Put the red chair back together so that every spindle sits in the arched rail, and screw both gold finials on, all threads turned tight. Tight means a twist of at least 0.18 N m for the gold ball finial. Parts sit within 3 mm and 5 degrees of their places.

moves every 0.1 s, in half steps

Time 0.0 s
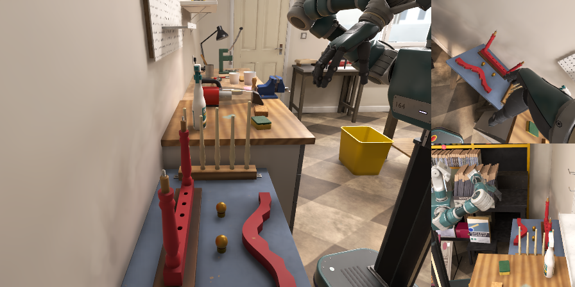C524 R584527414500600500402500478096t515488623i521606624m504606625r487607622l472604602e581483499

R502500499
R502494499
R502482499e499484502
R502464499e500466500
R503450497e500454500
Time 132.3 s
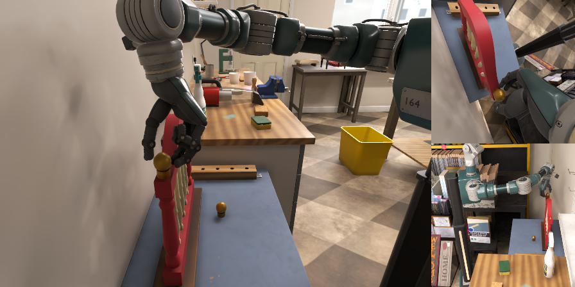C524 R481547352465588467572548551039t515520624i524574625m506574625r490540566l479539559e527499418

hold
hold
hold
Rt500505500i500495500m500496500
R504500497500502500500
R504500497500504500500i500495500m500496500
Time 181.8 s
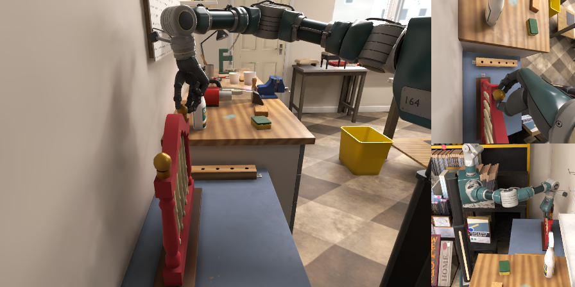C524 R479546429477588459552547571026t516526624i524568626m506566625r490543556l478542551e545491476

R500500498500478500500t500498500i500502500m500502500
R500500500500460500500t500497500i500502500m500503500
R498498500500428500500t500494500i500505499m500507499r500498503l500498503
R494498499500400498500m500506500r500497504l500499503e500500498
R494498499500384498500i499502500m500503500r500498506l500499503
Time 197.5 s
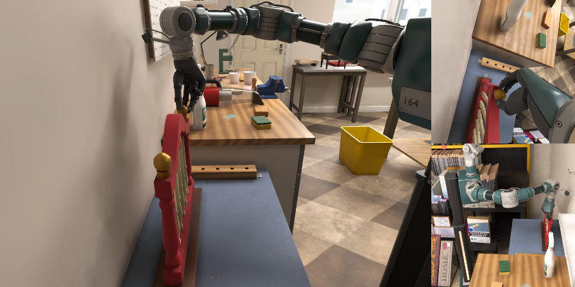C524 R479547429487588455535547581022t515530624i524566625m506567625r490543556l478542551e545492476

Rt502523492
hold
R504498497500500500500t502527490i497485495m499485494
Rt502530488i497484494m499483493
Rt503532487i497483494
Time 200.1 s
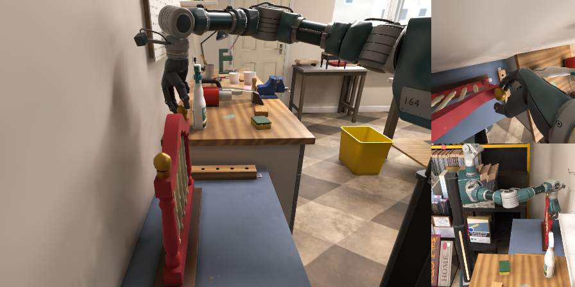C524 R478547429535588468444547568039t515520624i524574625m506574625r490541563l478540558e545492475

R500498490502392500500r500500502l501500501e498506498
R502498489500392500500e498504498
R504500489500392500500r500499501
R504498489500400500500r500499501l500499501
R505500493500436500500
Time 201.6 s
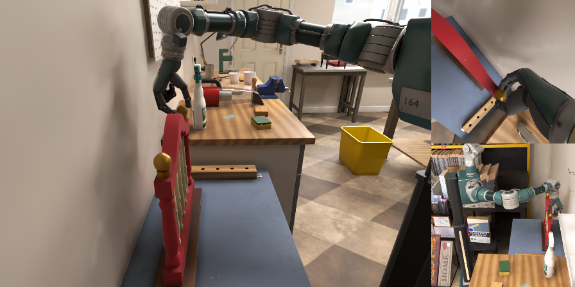C524 R478547428544588517414547480027t515527624i524568625m506569625r490540566l478539560e544494475

R504498501500518500500t500501500i500499500
R502498502500532500500t501512496i499493498m500494498r500500499l501500499
R503500504500554500500t502524492i498486496m499487495r500500497l501500497e500494498
R503500506500570500500t504531487i497482494m499483493
R503498506500558500500m499485494r500500497l501500497
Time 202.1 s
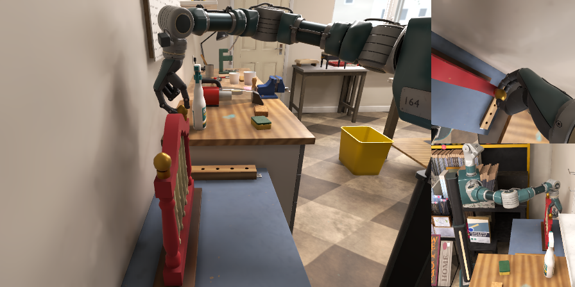C524 R478547428547588497413547517022t515530624i524567625m506568625r490540563l479539557e544493475

R505498503502534500500t503523492i498486496m500488496r500500497l501501497
R504498501502514500500t503522492
Rt503525491i498485496m500487495r500500497l500500498
Rt504528489i497483495m500485494l500500498
Rt504530488m500484494r500501497l500500498
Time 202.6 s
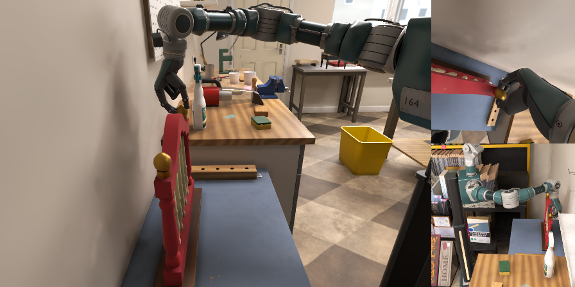C524 R478547428547588493416547526022t515530624i524567625m506568625r490540559l479539554e544493475

R504500499500504502500l500501498
R504500501500532502500
R507500505500562500500i498483494r500501499l500501499e500496498
R507500505500578500500
R507500505500578500500
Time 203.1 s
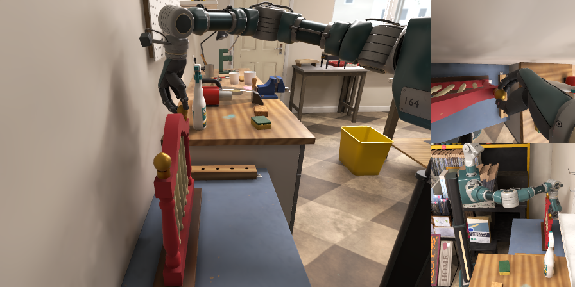C524 R478547429539588474434546559022t515530624i525566625m507568625r490541557l478541551e545492475

R507500503500550500500r499501499l500501499
R506500501500520500500
hold
hold
R506500499500532500500
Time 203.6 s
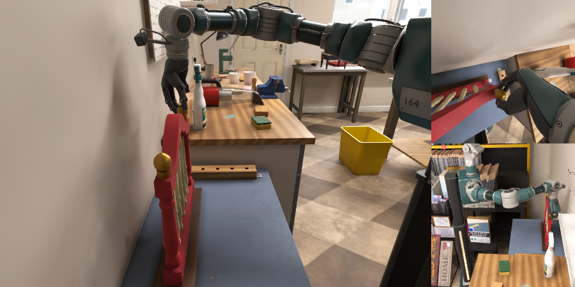C524 R478547429534588468445547569022t515530624i525566625m507568625r490542556l478542551e545492475

R508500501500566500500e499492496
R511500502500582500500
R510498500500578500500
R508500501500550500500
R506500499500520500500
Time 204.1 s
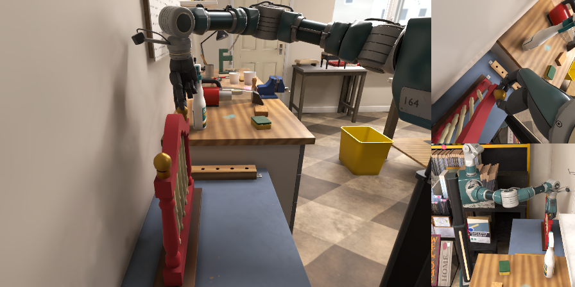C524 R478547429511588454491547588022t514530624i525566625m507568625r490542556l478542551e545492475

Rt507530487m499484493r500501500
hold
R506498497500506500500
R506498499500532500500
R508500499500562500500
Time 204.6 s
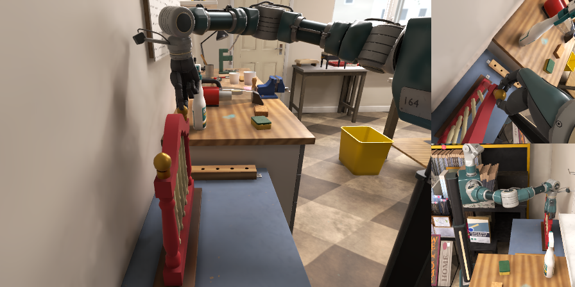C524 R478547429504588453504547588022t514530624i525566625m507568625r490543556l478542551e545492475

R510500498500580500500e500498498
R512500498500580500500e502496500
R510498496500552500500
R508498497t511530487i496486495m498483493
hold
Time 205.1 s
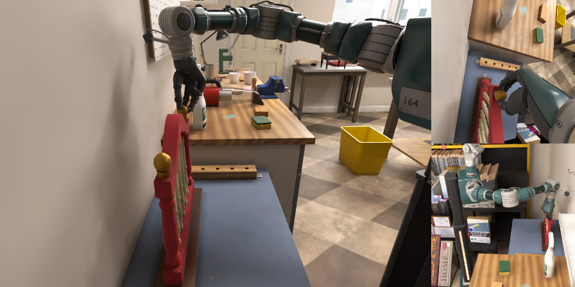C524 R478547429484588456542547578021t511530623i524564625m507568625r490543556l478542551e545491475

Rt513531487
R508498497500504500500
R508498497498516500500
R508500497498528500500t514531486
R506500497500522500500
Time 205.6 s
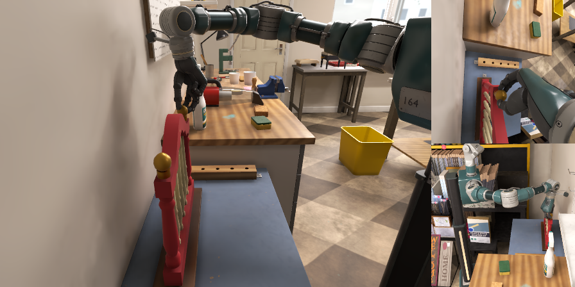C524 R478547430478588458551547572021t514530624i524564625m506568625r490543556l478542551e545491476

R506500497500510498500
hold
hold
Rt509523492i498489497m499487495
R504500497500500500500t503508498i499496499m500496499
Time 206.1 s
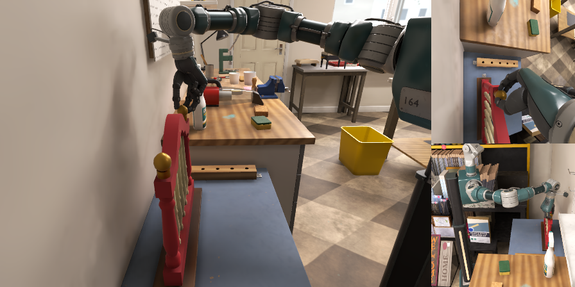C524 R478547430477588458552547571019t521532623i523564625m506567625r490543556l478542551e545491476

R503500495500496500500t495498500i500501500m500501500
R503500493500492500500t494497500i500502500m501502500
R503500493500478500500t494497500i500503500m500502500
R501500496500460500500t497498500i500503500m500503500
R499500496500432500500t498493500i500506500m500506500r500499501l500499501
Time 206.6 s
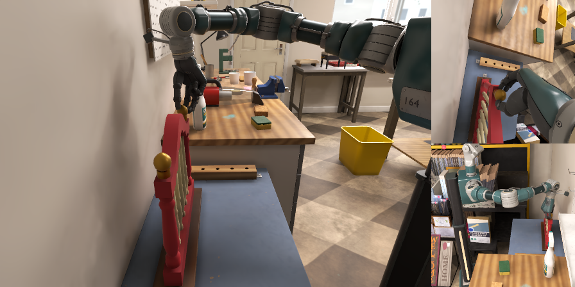C524 R479547429486588455537547580029t515527624i524569625m506571625r490543556l478542551e545492476

R497498496500408500500t499491500i500507500r500500503e500500500
R495498497500396500500t500494500i500506500m500502500r500499504l500499504
R495496497502392500500t501498501i500501501m500499501r500497504l501497505
R495498495502392500500r500498504l501499506e498504498
R495498493502392500500m500499500r500499504
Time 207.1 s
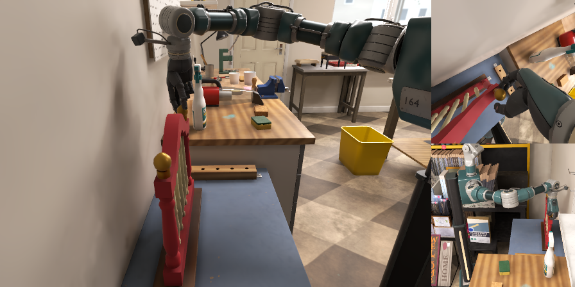C524 R478547429528588462458547578039t515520624i524574626m506574626r490540562l478539557e545492475

R497498492500392500500r500500502l500501503e498502498
R498500490500392500500r500500502e498502498
R500498490500392500500r500500502l501500501e498504498
R502498488500392500500e495506497
R502498489500392500500
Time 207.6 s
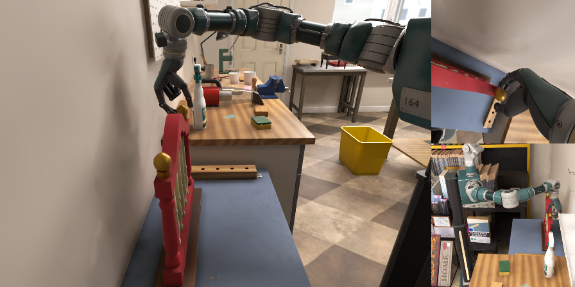C524 R478547428547588501412547510039t515520625i524573626m506574625r490540566l479540560e544493475

R504500489502400500500
R505500493502434500500
hold
hold
hold
hold
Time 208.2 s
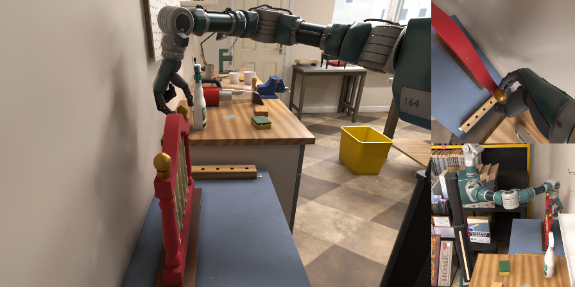C524 R478547428543588519415547477039t515520625i524573626m506574625r490540566l479540560e544494475

Rt500503500i500496500m500497500
R504498499500502500500t500506500i500494500m500495500
R504498499500504500500i500494500m500495500
R502498500500506500500t500505500m500495500
R502498500500508500500t500505500i500499499m501500500
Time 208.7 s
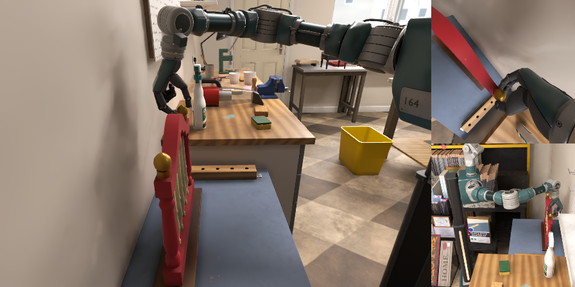C524 R478547428544588518414547479028t515526625i524569626m506569626r490540566l479540560e544494475

R504498499500510500500t500505500m500501500
R504498499500518502500t500505499i499495499m500496499
R502498502500532502500t502516495i499488498m499489497r500501498l500500498
R503500504500554500500t504528489i498482495m499483494r500500497e502494500
R503500506500570500500t505532486i497481494m499483493r500500497l501500497
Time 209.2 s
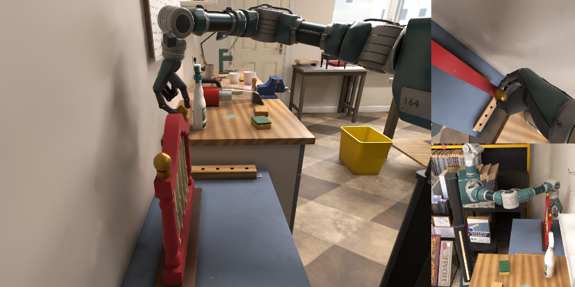C524 R478547428547588504412547506022t512530624i525566625m506567625r490540563l479540558e544494475

R505498505500558500500t506532486m499482493r500500497
R505498505500534500500t509532486r500500497l501500498
R505498505500514500500t512532487r500500497l500500498
R507498503502506500500t513531487l500500498
Rm500481492r500501497l500500498
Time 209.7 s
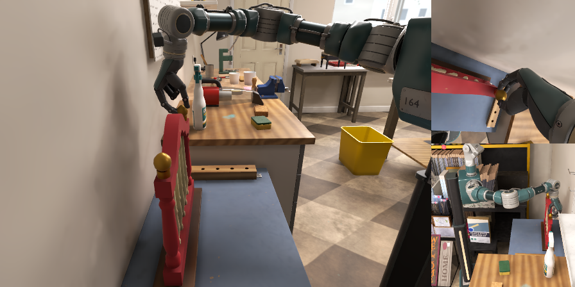C524 R478547428546588493415546525020t509531623i525564625m505568625r490540559l479540554e545493475

Rt514531486l500501498
R505500503500504500500
R505500503500526500500
R505500505502546500500t515531487i496483494r500501499l500501498
R505500505502538498500
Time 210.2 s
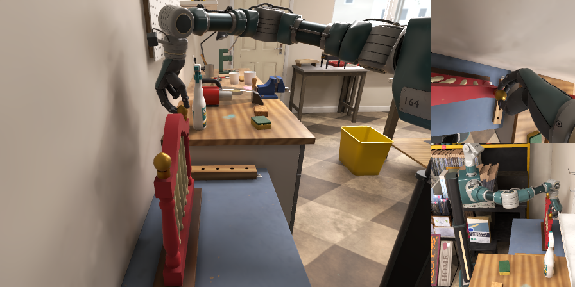C524 R478547428544589486420546538020t509531623i525564625m505568625r490541557l478541552e545493475

R506500501t516532486
Rt517532486r499501499
hold
R506500501502506500500e497492494
R506500501502528500500
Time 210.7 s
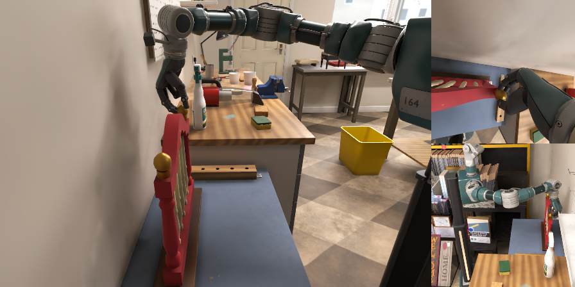C524 R477546428543588482424546545020t511531623i524564625m505568625r490542556l478542551e545493475

R507500503502546500500t516532486r500501500
R507502503502538498500
Rt507527488m500479491
Rt492513494i499487495m501483493
R517492495500500500500t492508496
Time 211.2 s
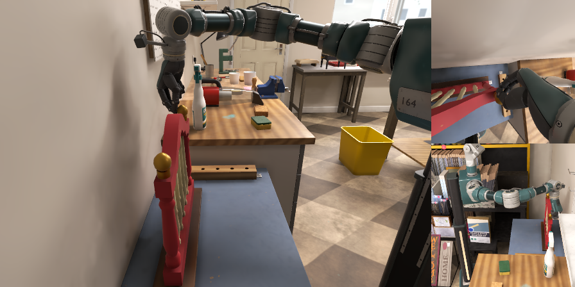C524 R476547429538588473435546560000t528552616i523559624m506563624r490543556l478542551e544492475

Rt492509496i498487495m500485494
Ri497486495
Rt494508496
R515490494t494498501i499493498m499491496r500499502l500499501
R515486494t491479507i501506500m500503499r500496504l501498506
R515484494t488466508i501515501m500511500r500498508l501498505
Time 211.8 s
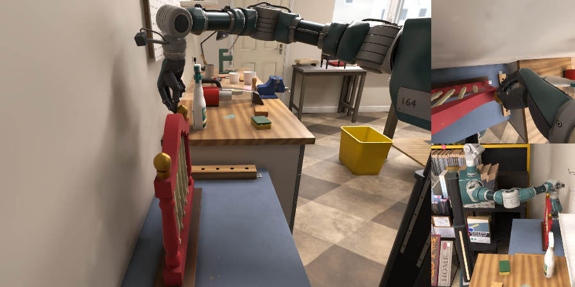C524 R476546429538589473435546561000t527551616i523563625m506566625r490540560l478540554e545492475

R513484494t487463508i501515500m501512500r500499507
R512490496t485459507l500500502
R502490500t494485501i500503500m500503500r500500502
R498490498t500499500l500500502
R500490498t502505500r500500501
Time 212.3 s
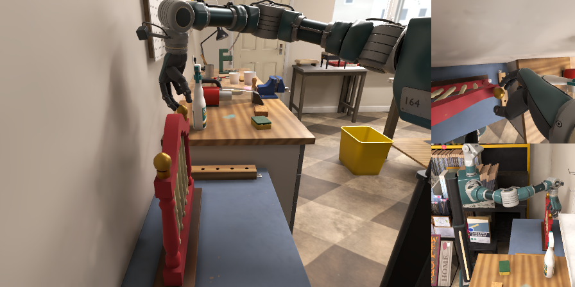C524 R478543428539588473435547560046t514515624i524576625m506576625r490540566l478539558e545491475

R502488498l500500502
R504488499
R504490499l501500501
hold
hold
hold
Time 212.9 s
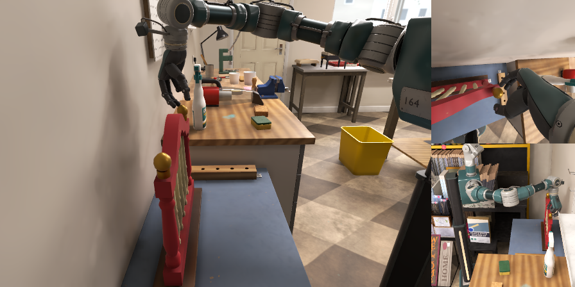C524 R478541428539588473435547560044t515517624i524576625m506576625r490540566l479539560e545490474

hold
R504500497500486500500
R501502496500472500500
R501502496500466500500
R501502496500464500500
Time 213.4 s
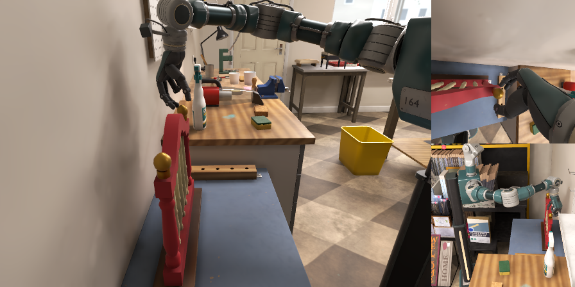C524 R478542428543588480427547549044t515517624i524576625m506576625r490540566l479539560e544491474

R504502497500464500500
R504502497500464500500e500498500
R503500495500466500500
R503500495500468500500
R504510497500476500500
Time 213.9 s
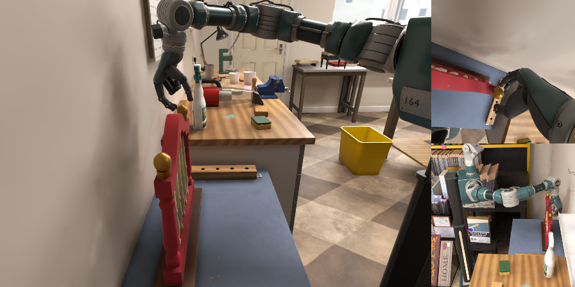C524 R478542428547588494415547524044t515517624i524576625m506576625r490540566l479539560e544491474

R504518499500488500500
R504522497500496500500
R504522497
R504514497
hold
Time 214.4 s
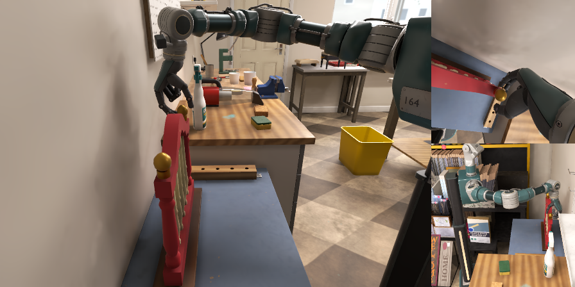C524 R478547428547588496414547519044t515517624i524576625m506576625r490540566l479539560e544493475

hold
R502502498t500502500i500498500m500498500
R502504498500502500500t500505500i500496500m500496500
R502502498500504500500i500496500m500496500
Rt500504500i500496500m500496500
R504498497500504500500t500503500i500496500m500496500
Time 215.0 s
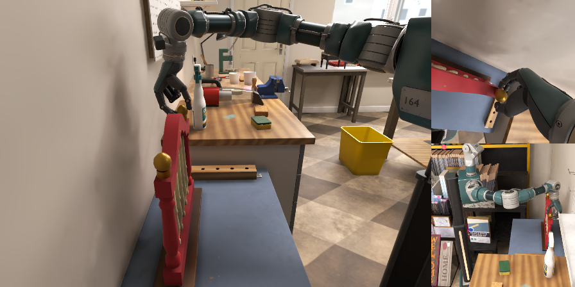C524 R478548428547588495414547521034t515522624i524571625m506572625r490540566l479539560e544494475

Rt500503500i500496500m500496500
R504498499500504502500t500503500i500496500m500496500
R504498499500506502500t500504500i500496500m500501500
R504498499500512500500t500501500i499500500m500501500
R504500499500518500500t501514496i499494498m500493497r500500498l500500499
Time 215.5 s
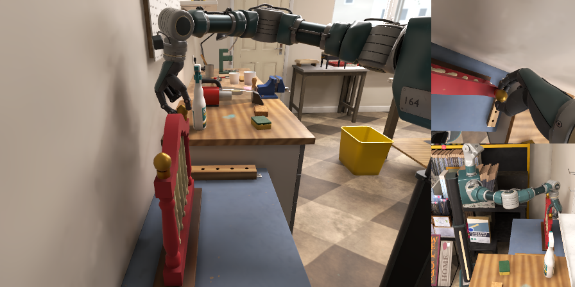C524 R478548428547588492416547527029t515525624i524568625m506570625r490540566l479539559e544494475

R504500501500528500500t503526491i498487496m499486495r500500497l500500497
R505498503502538500500t503523493m499488497r500500497
R503498504502544500500t504526491i498487496m500487496r500500497l501500497e499494496
R505498503500542500500t506529489i498485495m500485494r500500497
R505498503500528500500t509533486i497485494m499483493r500500497l501501498
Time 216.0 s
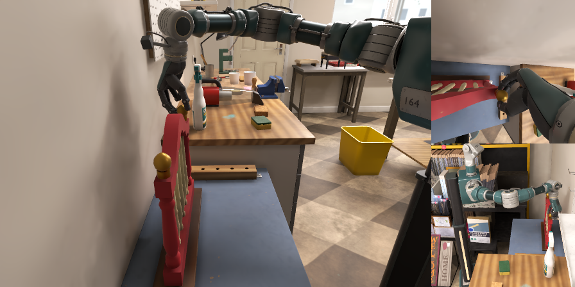C524 R478548428541588478429547552024t510527623i525564625m507568625r490540561l479539555e544493475

Rt511537484i497483494m499481492r500500497l500500498
Rl500500498
Rt512536484r500501497l500500498
R504500501500504500500t513536484m498481492l500501498
R504500501500522500500
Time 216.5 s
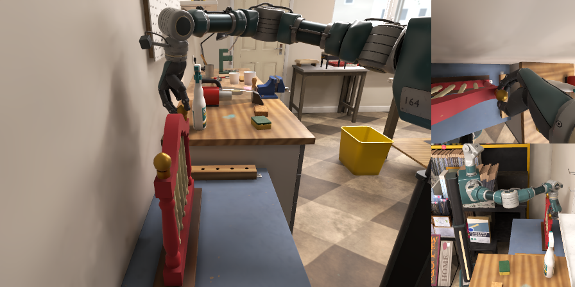C524 R478548428541588476431547555023t510528623i525564625m506568624r490541557l479540552e544493475

R507500503500538500500
R507500503502532500500t514536484r500501499l500501499
hold
hold
Rt516536483i495483493r499501499
R504502501500506498500
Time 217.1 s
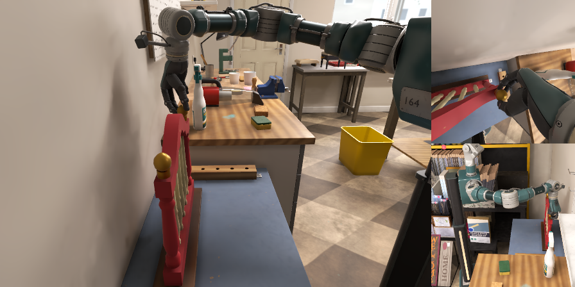C524 R478548428536588470441546566022t510529623i525564625m505568624r490542556l478542551e545493475

R507502503500522498500
R509502503500538500500
R509502503502532500500e497498496
R507502503502516498500t517536484i496482493r500501500e497494494
R506502501
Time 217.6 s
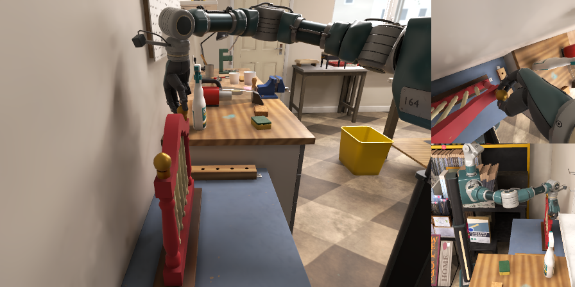C524 R478548428529588463454547575022t510529623i525564625m505568624r490542556l478542551e545492475

hold
R506502501502506498500
R508502501502524498500t518536483
R511502502502540498500
R511502502502534500500
